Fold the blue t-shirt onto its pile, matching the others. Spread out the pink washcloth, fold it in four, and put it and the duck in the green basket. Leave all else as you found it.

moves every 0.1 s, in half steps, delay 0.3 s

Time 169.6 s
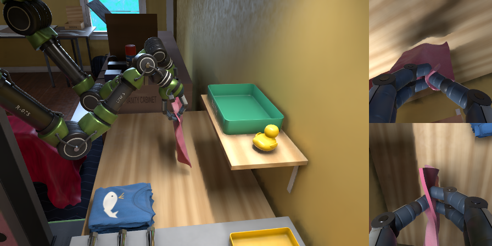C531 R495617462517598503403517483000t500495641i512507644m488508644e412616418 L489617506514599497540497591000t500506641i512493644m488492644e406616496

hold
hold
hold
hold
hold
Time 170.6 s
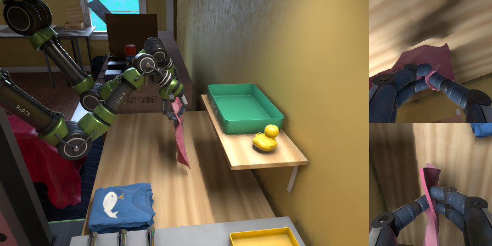C531 R495617462517598503403517483000t500495641i512507644m488508644e412616418 L489617506514599497540497591000t500506641i512493644m488492644e406616496

hold
hold
hold
hold
hold
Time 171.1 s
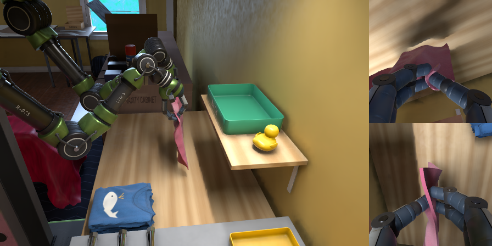C531 R495617462517598503403517483000t500495641i512507644m488508644e412616418 L489617506514599497540497591000t500506641i512493644m488492644e406616496

hold
hold
hold
hold
hold
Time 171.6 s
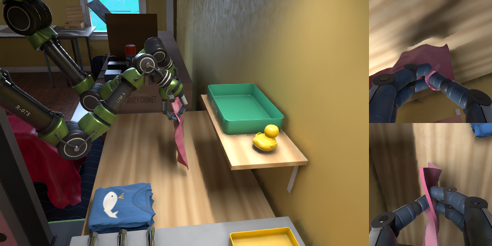C531 R495617462517598503403517483000t500495641i512507644m488508644e412616418 L489617506514599497540497591000t500506641i512493644m488492644e406616496

hold
hold
hold
hold
R501500496 L500500500
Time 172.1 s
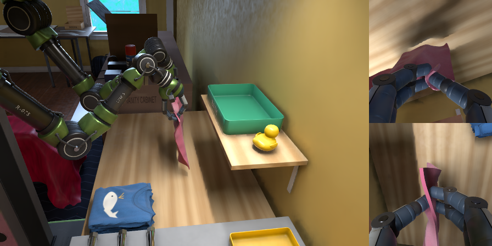C531 R495617462517598503403517483000t500495641i512507644m488508644e412616418 L489617506514599497540497591000t500506641i512493644m488492644e406616496

R503502496 L502502502
R508504497 L508504503500498500500
R512506498 L511506506
R517510496500500498500 L517510507500496502500
R521512497 L519514509501496504500
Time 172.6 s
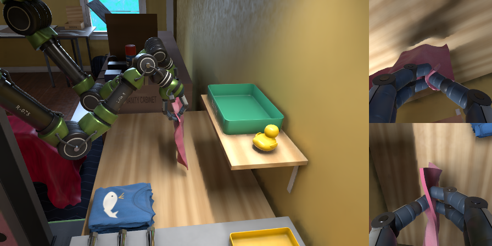C531 R496617462517598503403517483000t500495641i512507644m488508644e412616418 L489617506514599497540497591000t500506641i512493644m488492644e406615496

R525516497501500496500 L523516509501494504500
R527520498 L525520512501494504500
R529526496501500496500 L527526512499492506500
R527532496 L525532512499492508500
R521538495501500496500 L519538509499492506500
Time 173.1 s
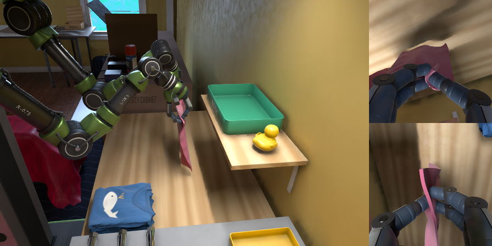C531 R500620463518598503403518483000t500495641i512507644m488508644e413616418 L494620508512599497537498593000t500506641i512493644m488492644e409614496

R515542494501500494500 L513544506501494504500
R507548493501500494500 L505550505
R503550492501500492500 L500554502502498500500
R495546491501500492500 L492546501
R485534490501500492500 L482534499500500498500
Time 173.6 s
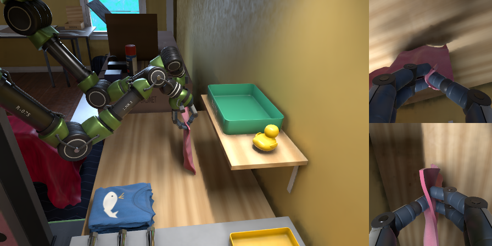C531 R505628463521598503404521483000t500495641i512506644m488508644e413616416 L499628509507600497532501595000t500506641i512493644m488492644e412612497

R467524487501500492500 L464524499501500496500
R451516487501500492500 L448518497
R443516486501500492500 L442518496503500496500
R443518486501502492500 L442518496
R448522484501502492500 L446522494
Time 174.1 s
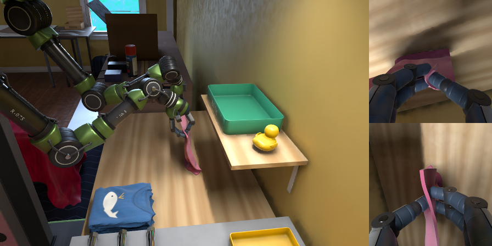C531 R502636463526596504405526483000t500495641i512506644m488508644e406620413 L496636509509600497531500595000t500506641i512493644m488492644e407615497

R452524485501500494500 L450526495
R453526487501500494500 L452528497502500498500
R453528487501500494500 L452530497
R453530487501500492500 L452532497
R456532486501500492500 L454532497500500498500
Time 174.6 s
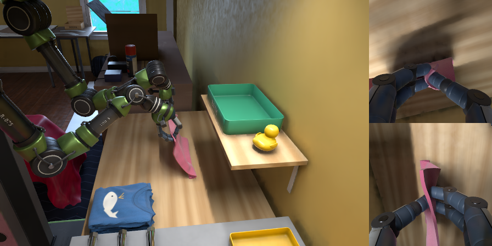C531 R491640461532595505407532483000t500495641i512506644m488508644e394625407 L484640507510599497531499595000t500506641i512493644m488492644e396621496

R460534486499500492500 L456534498
R461536488499500492500 L458536496500500498500
R461538488501500492500 L460540496502500498500
R461540488501500494500 L460540498
R461540488501500494500 L460540498502500498500
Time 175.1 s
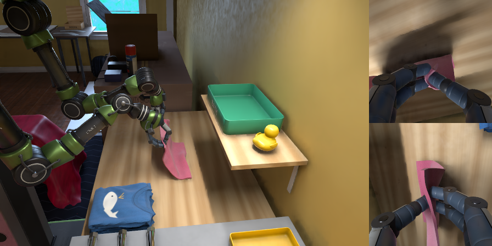C531 R481647460537593506409537483000t500495641i512506644m488508644e384629400 L475647506512599497531499595000t500506641i512493644m488492644e384626497

R461538488501500492500 L460540498
R463540489501500492500 L462542499503500496500
R463540489501500492500 L462542499
R465542489501500492500 L462542499
R466544487501502492500 L464542497500502498500
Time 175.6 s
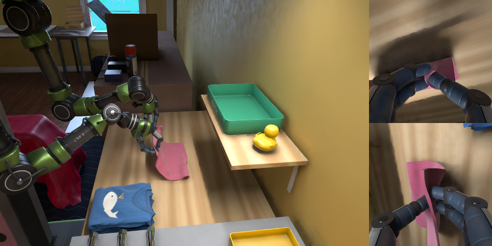C531 R473656459542590506411543484000t500495641i512506644m488508644e375630393 L467656505513599498531498595000t500506641i512493644m488492644e373628497

R465544489501500492500 L464544497
R465544489501500494500 L464544499500500498500
R465542489501500492500 L464544499502500498500
R465542489501500492500 L466544499
R463542489501500492500 L466546497502500498500
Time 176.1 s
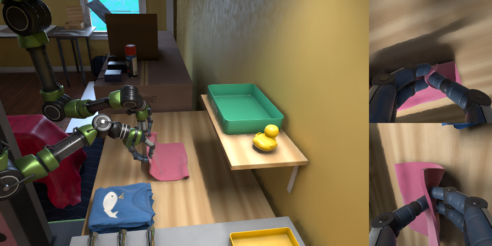C531 R466665458547588507414548484000t500495641i512506644m488508644e369630386 L459665504515599498531497595000t500506641i512493644m488492644e363630498

R464542487501500492500 L466546499501500496500
R465540489501500492500 L466544499
R467540489501500492500 L468542499
R471536490501500492500 L472538500502500498500
R475534488501500494500 L476534501
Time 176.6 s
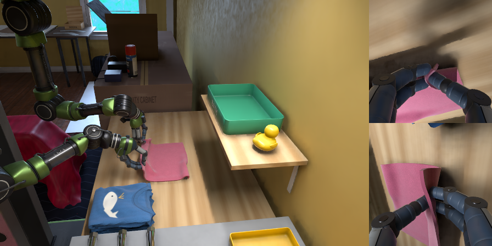C531 R459674457553585508417553485000t500495641i512506644m488508644e365629380 L452675503517598498531496595000t500506641i512493644m488492644e353630499

R479528489501500496500 L478528501
R481526489499500496500 L480526499
R485520492 L482522499
R487516492 L486518502
R491512493500500498500 L488512502
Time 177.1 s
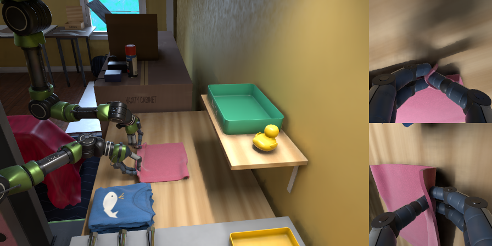C531 R454681456557582509420557485000t500495641i512506644m488508644e364629377 L448682502519598499530495595000t500506641i512493644m488492644e347630500

L492508503
R495506491
hold
hold
hold
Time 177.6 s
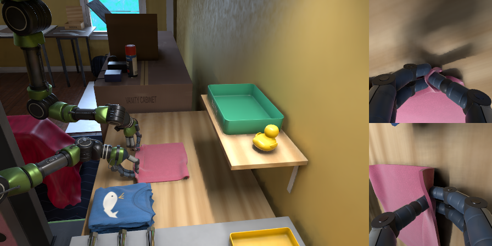C531 R452684456558581509421559485000t500495641i512506644m488508644e364629376 L446685502519598499530495595000t500506641i512493644m488492644e345629501

L493502503
R497500493
R493500493 L492502501
R491502495 L490502501
R487502494 L486502500
R485502494 L484500500
R483500493 L482500499
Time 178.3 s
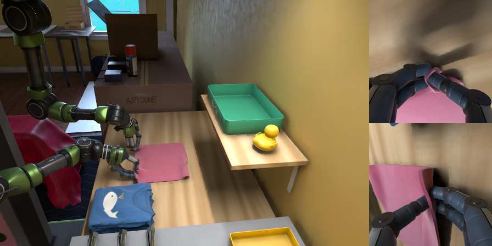C531 R451684456558581509421559485000t500495641i512507644m488508644e364629375 L445685502519598499530495595000t500506641i512493644m488492644e344629501

R480500495 L480502499
R480502495 L480502499
R482502495 L480502497
R484502496 L484502498
R488500496 L486502498
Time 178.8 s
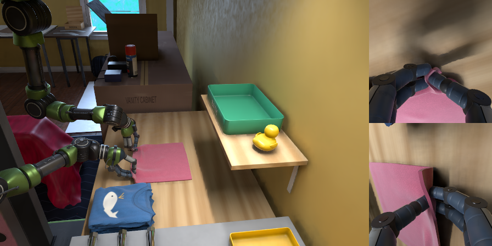C531 R449684456558581509421559485000t500495641i512506644m488508644e364628374 L442685501519598499530495595000t500506641i512493644m488492644e342629502

R490500497
L492500499
hold
hold
hold
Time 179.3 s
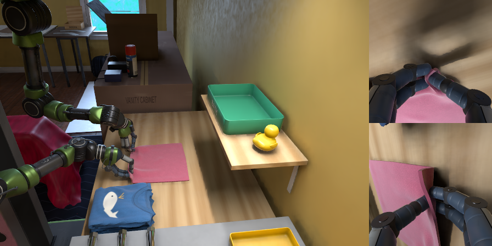C531 R446684456558581509421559485000t500495641i512506644m488508644e364628373 L440685501519598499530495595000t500506641i512493644m488492644e339628502

hold
Rt500515492i500487494m500486494 Lt500487494i500512495m500513495
Rt500501500i500499500m500498499 Lt500501501i500501500m500501500
Rt500490504i500508502m500506502 L498500502t500510504i500492502m500493502
R496498497t500487504i500510502m500509502 L497500504500500502500t500513504i500490502m500491502
R498496498t500485504i500512502m500511502 L497498506499500504500t500515504i500489502m500489502
R498494500t500492501i500506501m500506501 L499498504499502506500t500508502i500493501m500493501
Rt500494500i500505500m500506500 L499498504499502506500t500505500i500495500m500495500
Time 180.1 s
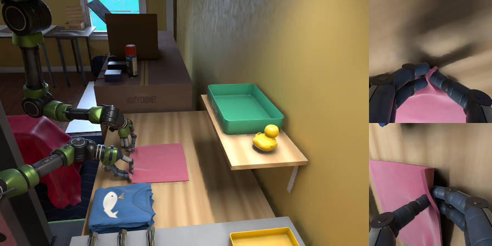C531 R446684456558581508421559485003t500491643i512510645m488511646e364628373 L439685501518598499530495595005t500511643i512488645m488489645e339628502

R498496500i500503500 L500498502499500506500t500503500i500496500m500496500
R498494500t500496500i500505500m500505500 L499496504t500503500i500496500m500496500
Rt500497500 L501496504499500504500t500504500i500496500m500496500
R500494500t500495500i500505500m500505500 L501496504499500504500t500504500i500496500m500496500
R498496500 L499496504499500506500
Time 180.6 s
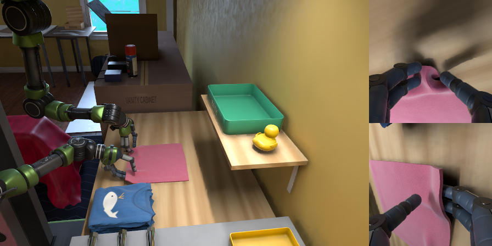C531 R445683456558581508421559485025t500478646i512520647m488520647e364628372 L439685502514599498531497595027t500523646i512479647m488479646e341629502

R490496499 L497488504501502506500
R480498495t500499500 L497482504503506505500
R475498494 L498476502503508505500
R472498496 L496476501503508505500
R472500496 L496474501503506505500
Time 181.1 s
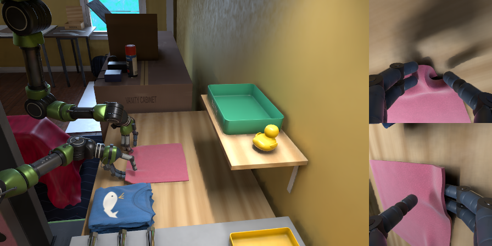C531 R445682456558581508421559485036t500473646i512525647m488526647e364628372 L439684503510599498532498595036t500527646i512474647m488474647e343629501

R472500496 L497476504503508505500
R472500496 L501476504504514503500
R472496496500502502500 L505476507502522502500
R480486495499502510500 L505474509502526502500
R489474494497500520500 L505476509501528504500
